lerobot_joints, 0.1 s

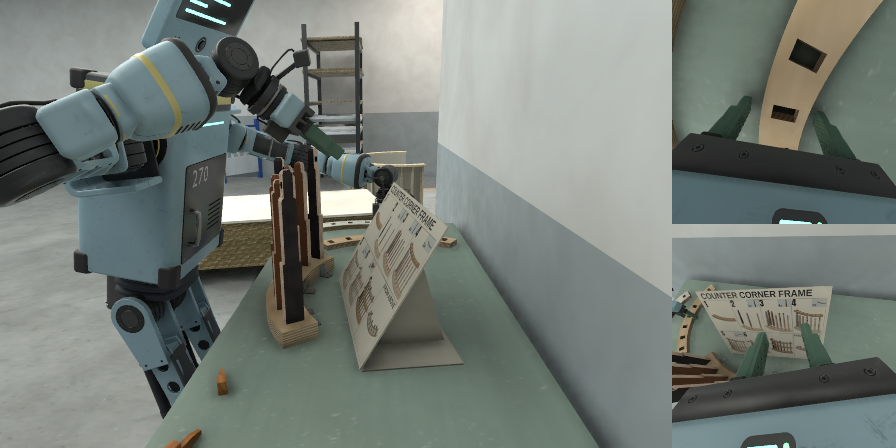R joints 105 81 -70 131 -96 64 30, 436 -296 390, 70 32 -64, 42 -91 0, 44. L joints 71 43 -68 65 -110 82 24, 543 389 18, 0 1 -100, 9 -100 -1, 82. Torso joints 507. Base. Camera 519 -1052 471, -10 96 -27, 100 9 -2
{"right_j1.pos": 105.5, "right_j2.pos": 80.7, "right_j3.pos": -69.7, "right_j4.pos": 130.5, "right_j5.pos": -95.9, "right_j6.pos": 64.0, "right_j7.pos": 29.9, "right_grip.pos": 40, "left_j1.pos": 70.6, "left_j2.pos": 42.9, "left_j3.pos": -67.7, "left_j4.pos": 64.6, "left_j5.pos": -110.1, "left_j6.pos": 82.3, "left_j7.pos": 23.9, "left_grip.pos": 75, "t1.pos": 506.8, "forward.pos": 0.0, "left.pos": 0.0, "turn_left.pos": 0.0}

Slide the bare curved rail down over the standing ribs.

{"right_j1.pos": 105.5, "right_j2.pos": 80.7, "right_j3.pos": -69.8, "right_j4.pos": 130.5, "right_j5.pos": -95.9, "right_j6.pos": 64.0, "right_j7.pos": 29.9, "right_grip.pos": 40, "left_j1.pos": 70.1, "left_j2.pos": 42.5, "left_j3.pos": -67.8, "left_j4.pos": 63.8, "left_j5.pos": -110.4, "left_j6.pos": 81.4, "left_j7.pos": 23.5, "left_grip.pos": 75, "t1.pos": 506.8, "forward.pos": -0.3, "left.pos": -0.1, "turn_left.pos": 0.0}
